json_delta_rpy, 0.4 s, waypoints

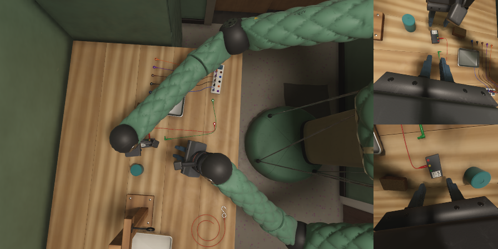R 884 -24 64, 0 0 -100, -4 100 0, 52. L 726 24 149, 56 -26 -79, -28 -95 11, 20. Camera 692 31 1014, 0 -12 -99, -100 5 0

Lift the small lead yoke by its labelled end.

{"right": {"position": {"x": -4.5, "y": 4.4, "z": -50.4}, "rotation": {"roll": 0.0, "pitch": 0.1, "yaw": 1.0}}, "left": {"position": {"x": 0.1, "y": 0.1, "z": -0.1}, "rotation": {"roll": 0.1, "pitch": 0.0, "yaw": 0.0}}}
